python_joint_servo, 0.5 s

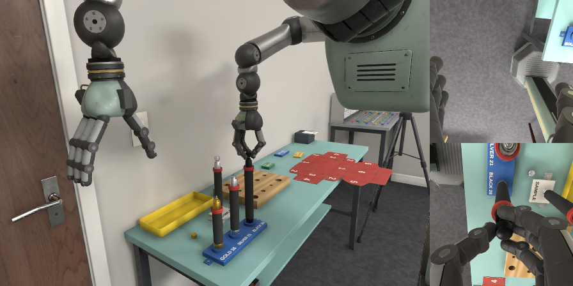R joints 96 23 -110 113 -72 -2 171, 435 -79 244, 0 0 -100, 99 14 0, 13, tips 0 -13 144, 23 5 144, 0 18 147, -23 5 144. L joints 146 73 -145 121 -83 12 -138, 407 420 367, 0 0 -100, 0 -100 0, 126, tips 0 76 145, 23 -74 147, 0 -74 147, -23 -74 147. Torso joints 942. Base. Camera -41 688 524, 61 -75 -26, -78 -62 -4
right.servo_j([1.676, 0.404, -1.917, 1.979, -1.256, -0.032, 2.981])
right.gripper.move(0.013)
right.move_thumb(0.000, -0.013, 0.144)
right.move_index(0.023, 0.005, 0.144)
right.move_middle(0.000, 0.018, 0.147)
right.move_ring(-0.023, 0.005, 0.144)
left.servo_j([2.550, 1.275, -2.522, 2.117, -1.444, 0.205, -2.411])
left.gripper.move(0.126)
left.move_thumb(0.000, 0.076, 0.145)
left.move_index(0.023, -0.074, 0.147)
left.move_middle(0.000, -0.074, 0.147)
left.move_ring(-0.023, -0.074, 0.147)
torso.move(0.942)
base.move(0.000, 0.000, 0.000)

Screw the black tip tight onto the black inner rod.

right.servo_j([1.677, 0.402, -1.921, 1.978, -1.254, -0.031, 2.928])
right.gripper.move(0.016)
right.move_thumb(0.000, -0.014, 0.144)
right.move_middle(0.000, 0.019, 0.147)
left.servo_j([2.550, 1.274, -2.522, 2.117, -1.444, 0.204, -2.411])
